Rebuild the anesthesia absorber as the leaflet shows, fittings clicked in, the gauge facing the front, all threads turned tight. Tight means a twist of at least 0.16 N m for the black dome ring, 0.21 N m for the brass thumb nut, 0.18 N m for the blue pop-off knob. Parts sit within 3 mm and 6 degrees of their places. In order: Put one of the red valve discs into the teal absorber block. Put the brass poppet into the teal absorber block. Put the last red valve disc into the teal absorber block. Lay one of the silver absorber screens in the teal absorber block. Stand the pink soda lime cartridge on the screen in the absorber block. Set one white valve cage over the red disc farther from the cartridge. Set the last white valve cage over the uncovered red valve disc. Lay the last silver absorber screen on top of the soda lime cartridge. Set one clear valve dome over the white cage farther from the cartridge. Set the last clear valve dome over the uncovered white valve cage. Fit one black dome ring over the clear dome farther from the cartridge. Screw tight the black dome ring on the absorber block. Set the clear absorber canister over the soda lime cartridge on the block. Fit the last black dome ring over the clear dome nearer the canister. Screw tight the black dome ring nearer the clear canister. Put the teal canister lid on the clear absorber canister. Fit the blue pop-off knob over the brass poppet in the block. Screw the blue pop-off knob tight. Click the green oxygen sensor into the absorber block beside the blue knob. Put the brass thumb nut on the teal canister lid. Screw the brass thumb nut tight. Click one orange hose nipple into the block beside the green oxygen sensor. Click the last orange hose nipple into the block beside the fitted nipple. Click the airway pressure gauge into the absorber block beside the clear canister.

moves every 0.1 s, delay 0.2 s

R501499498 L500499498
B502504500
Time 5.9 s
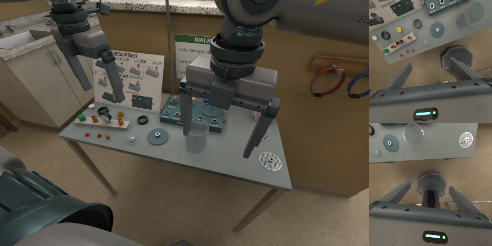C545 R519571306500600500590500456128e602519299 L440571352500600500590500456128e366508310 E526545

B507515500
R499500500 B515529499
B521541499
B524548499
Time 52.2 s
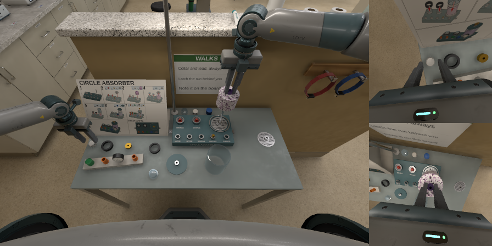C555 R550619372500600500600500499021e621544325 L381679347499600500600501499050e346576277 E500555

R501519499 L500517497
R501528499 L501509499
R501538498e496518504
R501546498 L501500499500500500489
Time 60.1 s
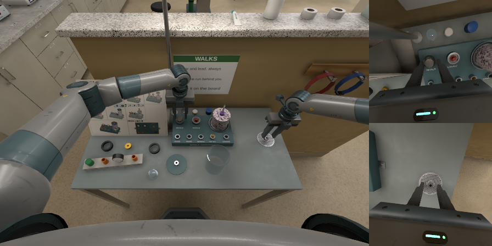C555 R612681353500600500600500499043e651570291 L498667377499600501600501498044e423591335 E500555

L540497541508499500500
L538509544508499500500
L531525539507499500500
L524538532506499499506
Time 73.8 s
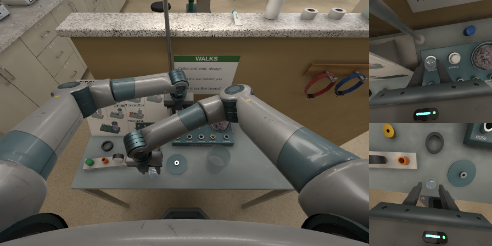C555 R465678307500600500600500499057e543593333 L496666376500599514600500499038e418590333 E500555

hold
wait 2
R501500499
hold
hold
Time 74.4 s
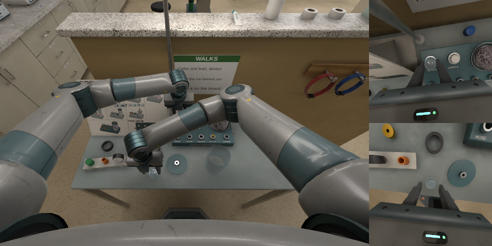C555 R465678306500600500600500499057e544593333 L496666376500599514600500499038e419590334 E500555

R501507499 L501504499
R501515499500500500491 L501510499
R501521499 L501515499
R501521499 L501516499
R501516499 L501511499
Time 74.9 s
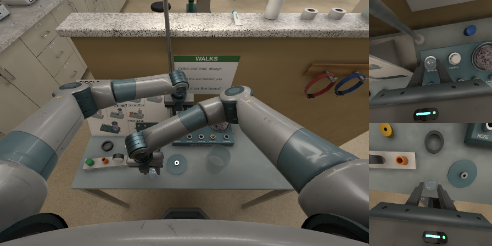C555 R465681307500600500600500499048e544594332 L496668376500599514600500499038e419591333 E500555

R501510499
L501501499
hold
hold
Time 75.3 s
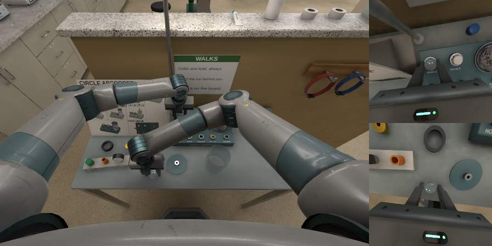C555 R466686306500600500600500499048e544597331 L496672376500599514600500499038e420593333 E500555

R501499499500500500489
hold
R501500499
hold
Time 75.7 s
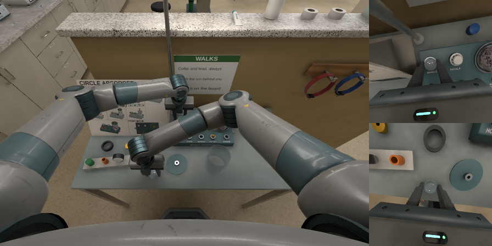C555 R466686307500600500600500499038e544598331 L496672376500599514600500499038e420593333 E500555

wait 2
L501499499500500500512
L501499499500501500500
hold
L500497499500502500500
L500486499
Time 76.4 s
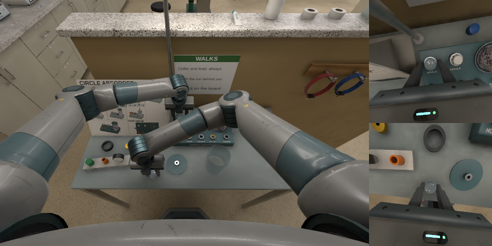C555 R466686307500600500600500499039e544598331 L496672376500599514600500499050e420593333 E500555

L500473498
L500457495
L497447490499500501500
L487447486498500501500e483477504
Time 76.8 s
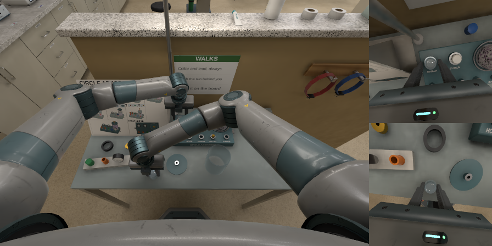C555 R466686307500600500600500499039e544598331 L496669376500599514600500497050e419591333 E500555

L475454482497499501500
L459465478497499500500
R501498500 L446474476497499500500
R503490503 L437482475497500500500
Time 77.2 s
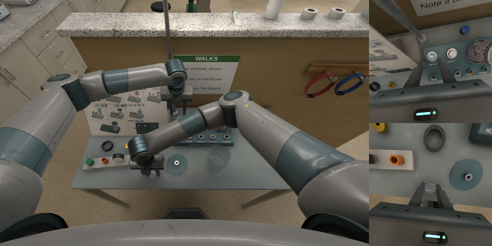C555 R465686307500600500600500499039e544598331 L493653373500599513600500497050e413584335 E500555

R506480509 L433489474497500500524
R512467521 L432496474497500501500
R519458533 L432502475496500501500
R525454543 L432508476
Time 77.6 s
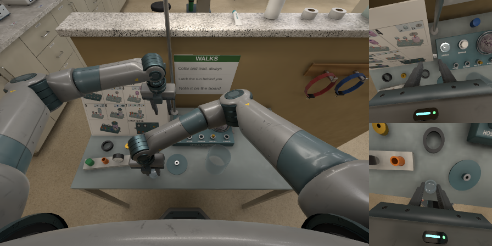C555 R466684308500600500600500499039e545596332 L474646366500599510600500498053e395579329 E500555

R530454547 L433514477497499500500
R535460551 L434521477497499500500
R539468552 L436527478497499500500
R544478554 L438532480
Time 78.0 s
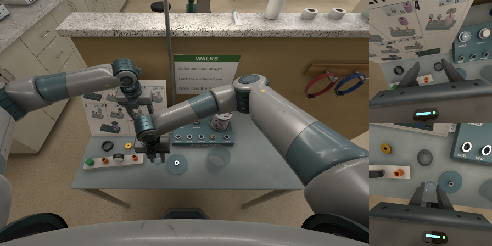C555 R473671320500600500600500499039e554585337 L452648358500600507600500498074e376578316 E500555

R548486555 L440536481498500501500
R551495554 L441539483498500501500
R552500554 L442541483498500501500
R552504553 L443542483498499500500
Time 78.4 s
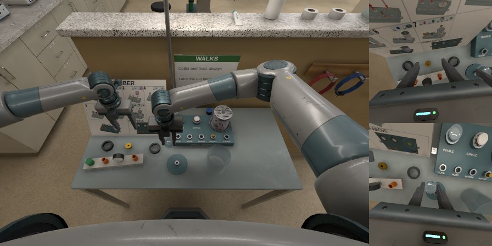C555 R486662337500600500600500499039e570576340 L432658352500600504600500499074e362579302 E500555

R551505554 L444542483498499500500
R550506556 L449538485
R547507556 L457532487499500501500
R541507552 L472521491499500501500
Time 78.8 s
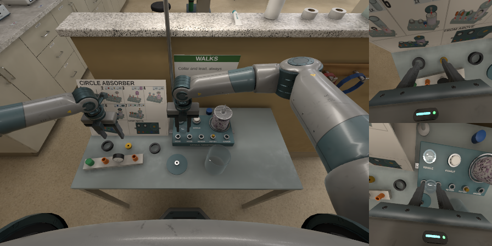C555 R503663355500600499600500499039e583574338 L413672347500600502600500499074e353580290 E500555

R534506545 L485511495
R523504530
hold
hold
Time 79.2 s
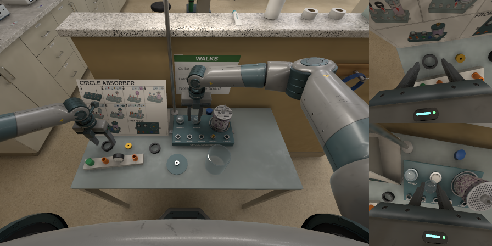C555 R516666372500600499600500499039e590573337 L402680344500600500600500499074e350581284 E500555

hold
hold
hold
R501504499 L502510498500500500492
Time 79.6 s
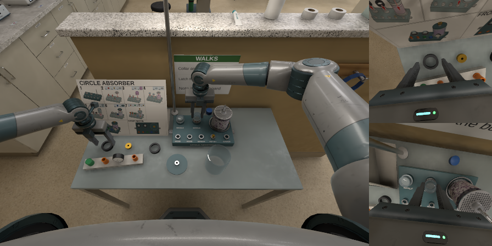C555 R519666376500600500600500499039e591573337 L401681344500600500600500499074e350581284 E500555

R500510499 L502520498
R500515499 L502521497
R500515499 L501514499
R501511499
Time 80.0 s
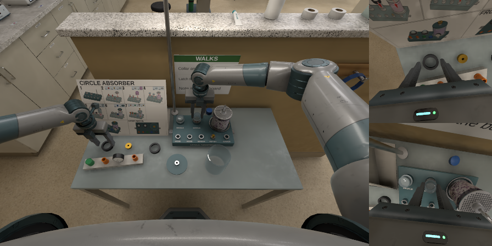C555 R519667376500600500600500499039e590574337 L401683344500600500600500499066e351582284 E500555

hold
hold
hold
L501499499500500500487
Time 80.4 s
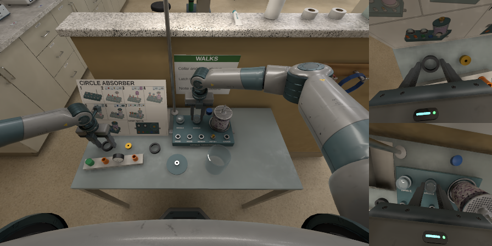C555 R519672376500600500600500499039e590576336 L401687344500600500600500499066e352584284 E500555

hold
hold
hold
L501499499
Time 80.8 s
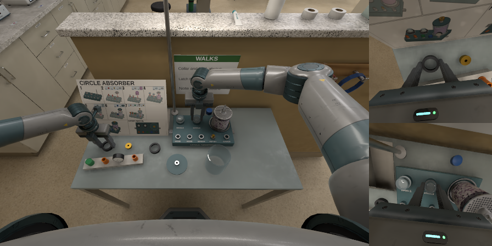C555 R519672376500600500600500499039e590577336 L401687344500600500600500499056e352584284 E500555

L501499499500500500496
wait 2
R501499499500500500512 L507489498500494500500
R501499499500501500500 L514477498500486500500
L528464498500471500500
R501497499500502500500 L540455497500458500500
R501488499 L550452498500448501500e512500521
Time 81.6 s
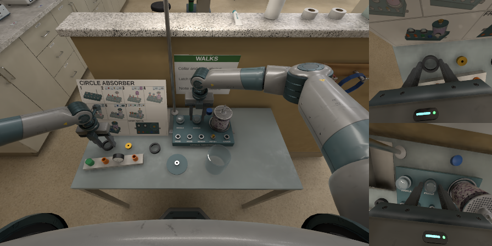C555 R519672376500600500600500498051e590577336 L404683343500600500600500508056e352583284 E500555

R501477498 L555452499500444501500e517502527
R502467494 L559457501500442500500e524507533
R503463487 L562462504500441500500e530511538
R507465473 L565469507500440500500
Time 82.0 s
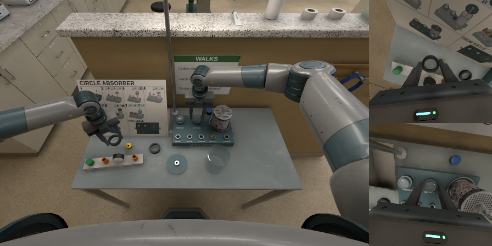C555 R519668376500600500600500497051e590575337 L419669343499600500580501560056e354583289 E500555

R512469459 L568475510500440500500
R517476447500499500500 L570480514500441500500
R519480441 L571484515500442500500
R521486437 L571488517500443500500
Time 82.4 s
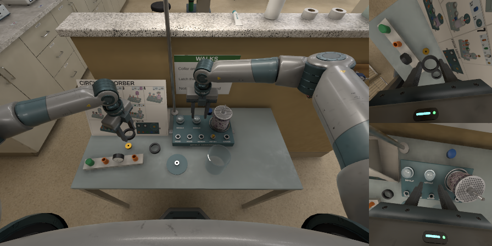C555 R521657367500600500600500497051e596569336 L440659346499600500526501596056e365587301 E500555

R522490435499499500540e533495486 L571490518501444500500
R523494435499499500540e532498485 L571493519501444500500
R524497435499499500540e529500485 L570494520501443500500e567517532
R525500436499500500536e528504484 L568498524500442500500e566506532
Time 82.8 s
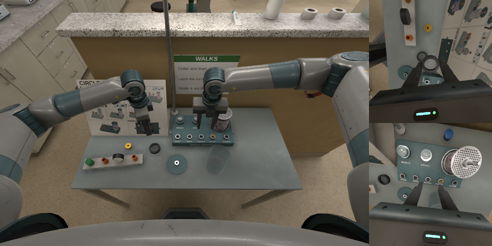C555 R527653348500600501600500498069e607566332 L462655351500600499464501593056e383595315 E500555

R525503437499500500500 L565501530501442500500e566503529
R523505443 L559509538501442500500
R519506453499499500500 L550516543501444500500
R512504469 L536521544501452500500
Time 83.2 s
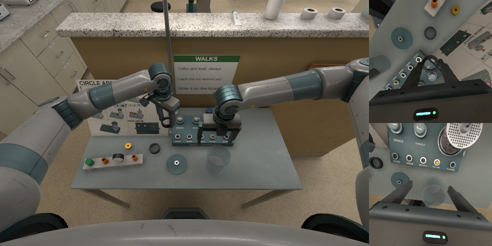C555 R535653328500600501600500498120e617566326 L484655360500600499415501553056e404598325 E500555

R506501484 L522522540501462500500
R501500493 L510517528502476500500
L503510515
hold
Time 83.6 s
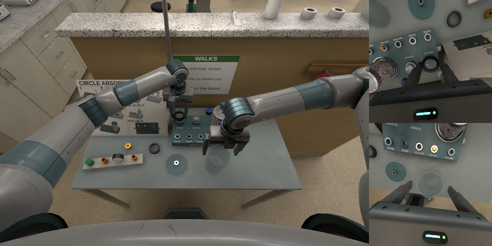C555 R539654318499600500600501499120e621569323 L495662374500600498400500504056e422601329 E500555

R499499498
hold
hold
hold
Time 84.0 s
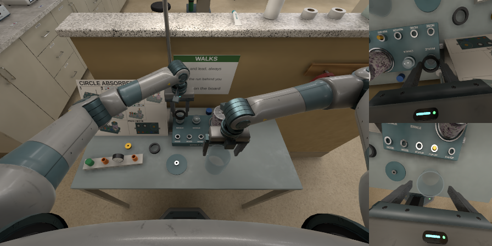C555 R539654318500600500600500499120e622569323 L496663376500600500400500498056e425602330 E500555

hold
R498499499 L497499500
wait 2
L499499499
hold
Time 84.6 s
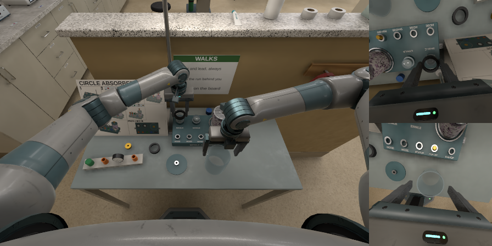C555 R539654318500600500600500499120e621569323 L496663376500600500400500498056e425602329 E500555

hold
L499504498
L499509498
L499513498
L499514498
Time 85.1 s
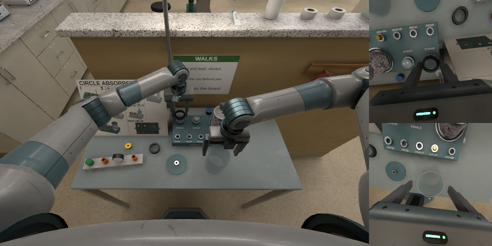C555 R539654318500600500600500499120e621569323 L496664376500600500400500498056e425602329 E500555

L500515499
L500515498
L500515498
L499514499500503499500
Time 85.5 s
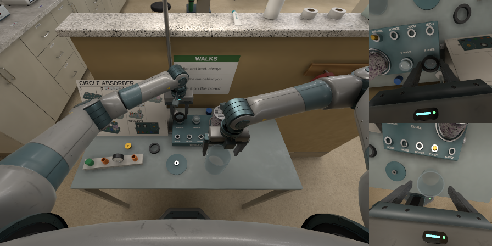C555 R539654318500600500600500499120e621569323 L496669376500600500400500498056e425604328 E500555

L499510499500524499500
L499505499500548500500
L499501499500566500500
L499501499500575500500
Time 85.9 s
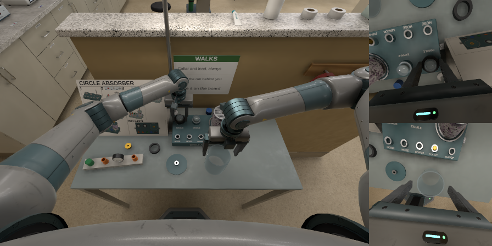C555 R539654318500600500600500499120e621569323 L496673376500600500401500510056e425605328 E500555

L499501499500578500500
L499501499500579500500
L499501499500579500500
L499501499500579500500
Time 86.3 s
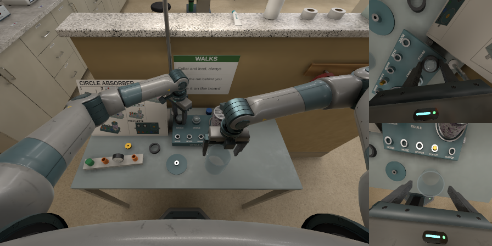C555 R539654318500600500600500499120e621569323 L496673376500600500440500580056e424599331 E500555

L499501499500579500500e501487506
L499501499500579500500
L499501499500579500500
L499501499500579500500
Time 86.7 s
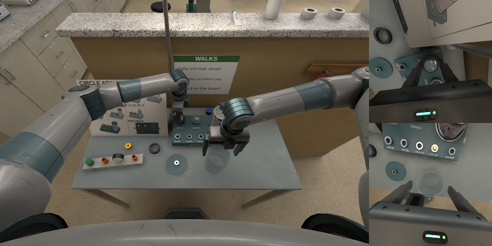C555 R539654318500600500600500499120e621569323 L496673376499600500523500597056e423593334 E500555

L499501499500579500500
L500501499500579500500
L500501499500579500500
L500501499500579500500
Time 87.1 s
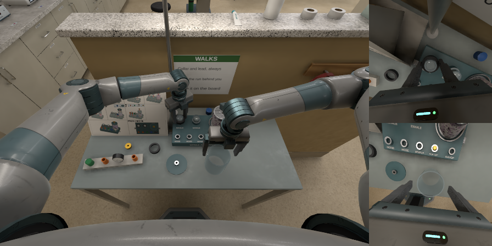C555 R539654318500600500600500499120e621569323 L496674376499600500590501544056e423589335 E500555

L499501499500578500500
L499501499500574500500
L499501499500555500500
L499500499500532500500
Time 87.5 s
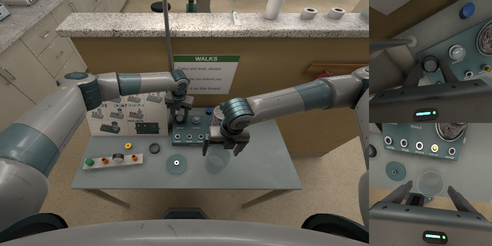C555 R539654318500600500600500499120e621569323 L496674376500600501592501460056e423584337 E500555

hold
hold
hold
hold
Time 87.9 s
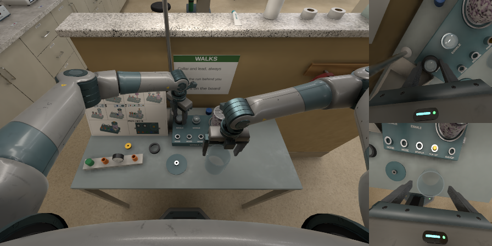C555 R539654318500600500600500499120e621569323 L496674376500600501570501429056e423582338 E500555

L500500499500499500510
L500499499500495500500
L501498499500475500500
L500497499500452500500
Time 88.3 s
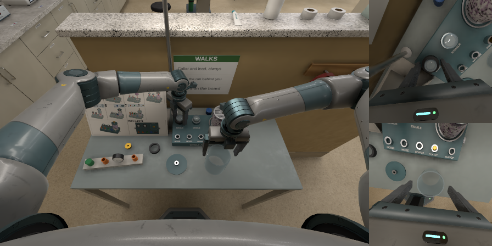C555 R539654318500600500600500499120e621569323 L496674376500600501570501429066e423582338 E500555

L500498498500435500500
L499499498500427500500e501516495
L499500499500424500500
L499500499500423500500
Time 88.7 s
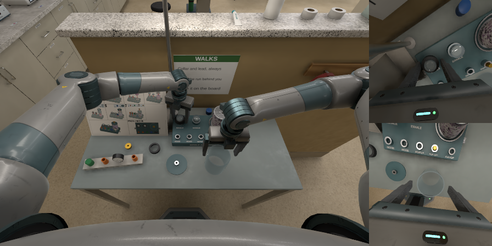C555 R539654318500600500600500499120e621569323 L496673376499600500596501472066e424584337 E500555

L499499499500423500500
L500499499500423500500
L500499499500424500500
L499499498500424500500
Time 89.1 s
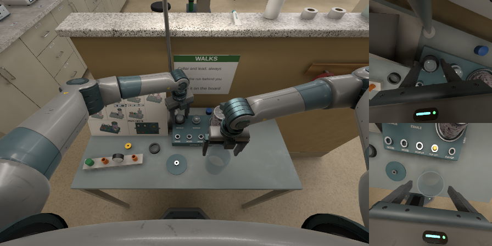C555 R539654318500600500600500499120e621569323 L496673376499600500584501554066e423588335 E500555

L500499499500423500500
L499499499500423500500
L499500499500423500500e504519492
L499499499500423501500
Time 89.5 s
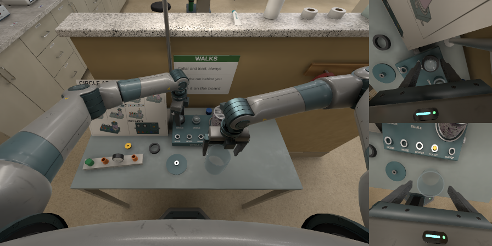C555 R539654318500600500600500499120e621569323 L496673376500600499515501599066e423593334 E500555

L500500498500423501500
L500499499500427501487
L499499499501448500500
L499499498500475500500
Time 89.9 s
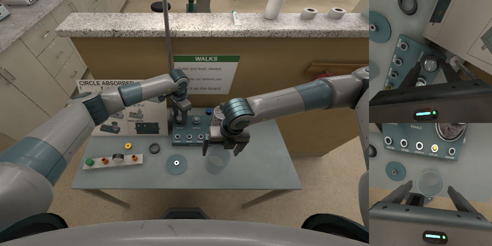C555 R539654318500600500600500499120e621569323 L496674376500600499435501576066e424599331 E500555

L499499498500513500500
L499499498500544500496
L499499498500565500500
L499499498500574500500
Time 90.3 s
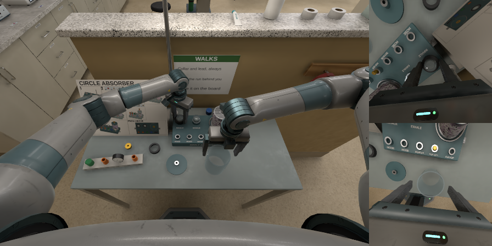C555 R539654318500600500600500499120e621569323 L496674376500600499419501559056e424601330 E500555

L499499498500576500500
L498499499500577500500
L498499499500577499500
L498499499500577499500
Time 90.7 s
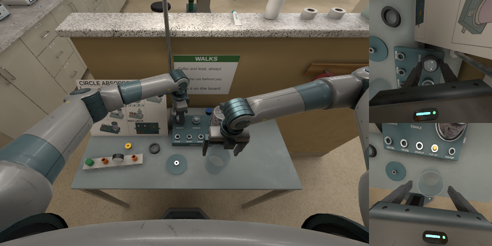C555 R539654318500600500600500499120e621569323 L496674376500600499486501599056e424596332 E500555

L498499499500577500500
L498499499500577500500e502489505
L499499500501577500500
L499499500501577500500
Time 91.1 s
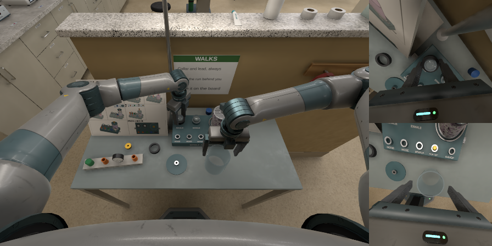C555 R539654318500600500600500499120e621569323 L496674376500600499566501575056e423590335 E500555

L499499500501577500500
L499499500500577499500
L499499500500577499500
L499499500500574499500
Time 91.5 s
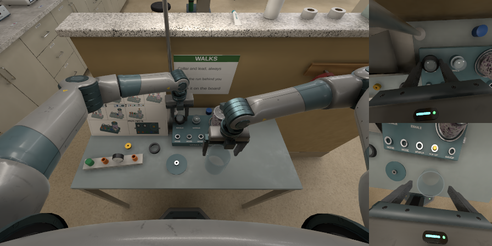C555 R539654318500600500600500499120e621569323 L496674376499600500600501499056e423586336 E500555

L499499500500554499500
hold
L500499500500512499500
hold
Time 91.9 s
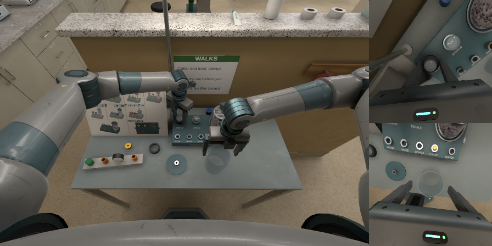C555 R539654318500600500600500499120e621569323 L496674376499600500574501432056e424583338 E500555

hold
hold
L500499500500499499510
L501499500500495499500
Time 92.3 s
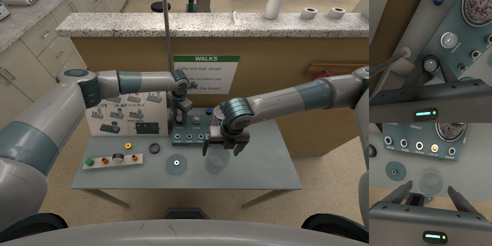C555 R539654318500600500600500499120e621569323 L496674376499600500569501428056e424582338 E500555

L501499499500475499500
L500499498500452500500
L500498498500435500500
L499499499500427500500
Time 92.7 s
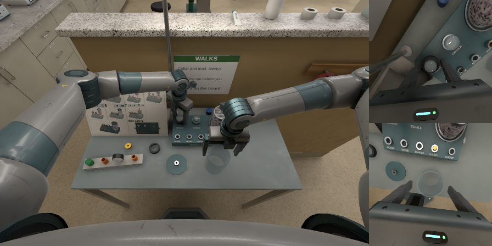C555 R539654318500600500600500499120e621569323 L496674376500600500578500438066e424582337 E500555

L500499499500424500500
L499499499500423500500
L500499499500423500500e502517494
L499499499500423500500
